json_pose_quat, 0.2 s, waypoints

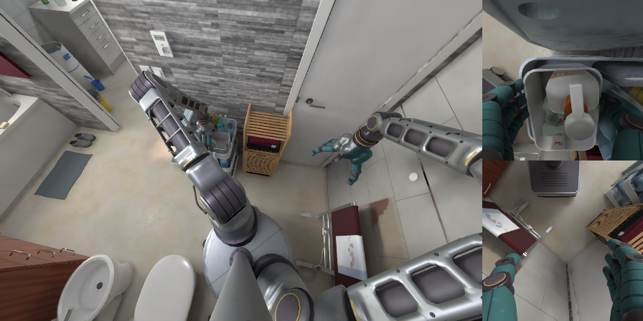R 647 86 1119, 0 0 -100, 0 100 0, 202, tips 0 -119 232, 37 116 235, 0 116 235, -37 116 235. L 219 837 801, -1 -1 -100, 70 71 -1, 159, tips 0 96 233, 37 -93 234, 0 -91 235, -37 -90 235. Camera 11 61 1923, 25 37 -89, 83 -56 0
{"right": {"position": [0.647, 0.086, 1.119], "rotation": [0.001, 0.000, -1.000, 0.002], "gripper": 0.202, "thumb": [0.000, -0.119, 0.232], "index": [0.037, 0.116, 0.235], "middle": [0.000, 0.116, 0.235], "ring": [-0.037, 0.116, 0.235]}, "left": {"position": [0.219, 0.837, 0.801], "rotation": [0.001, -0.379, -0.926, 0.005], "gripper": 0.159, "thumb": [0.000, 0.096, 0.233], "index": [0.037, -0.093, 0.234], "middle": [0.000, -0.091, 0.235], "ring": [-0.037, -0.090, 0.235]}}

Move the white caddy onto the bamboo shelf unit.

{"right": {"position": [0.647, 0.085, 1.119], "rotation": [0.001, 0.000, -1.000, 0.001]}, "left": {"position": [0.219, 0.837, 0.821], "rotation": [-0.001, -0.373, -0.928, 0.004], "gripper": 0.145, "thumb": [0.000, 0.073, 0.234], "index": [0.037, -0.078, 0.235], "middle": [0.000, -0.079, 0.236], "ring": [-0.037, -0.079, 0.235]}}
